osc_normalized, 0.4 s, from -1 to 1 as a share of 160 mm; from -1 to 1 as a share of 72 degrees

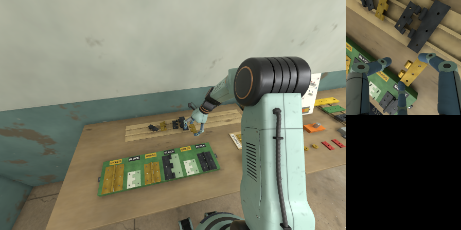R 495 -10 931, 1 39 -92, 0 -92 -39, 72, tips 0 -38 145, 43 20 146, -43 19 147. Base. Head -12 46. Camera 51 194 1538, 68 -14 -72, -20 -98 0

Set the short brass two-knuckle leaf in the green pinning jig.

[-0.640, 0.178, 0.012, 0.064, 0.000, 0.004, 0.20, 0.000, 0.000, 0.000, 0.000, 0.000, 0.000, 0.000, 0.000, 0.000, 0.000, 0.000, 0.000, 0.000, 0.000]
